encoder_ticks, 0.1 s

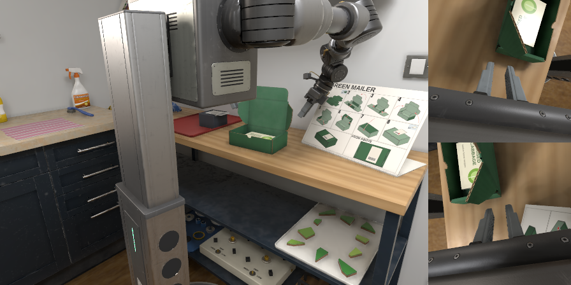R joints 92 3 -119 58 -44 41 -125, 597 10 148, -21 46 -86, 96 27 -9, 21. L joints 96 59 -117 101 -45 19 -118, 505 329 149, 7 -50 -86, -96 -28 9, 21. Torso joints 853. Base. Camera -388 -677 429, 57 75 -33, 79 -61 -3
3099,2079,694,2711,1543,2512,625,21,3144,2724,714,3200,1540,2260,707,21,853,0,0,2048

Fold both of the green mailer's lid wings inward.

3099,2079,694,2711,1543,2511,626,21,3145,2725,714,3202,1539,2259,708,21,853,0,0,2048
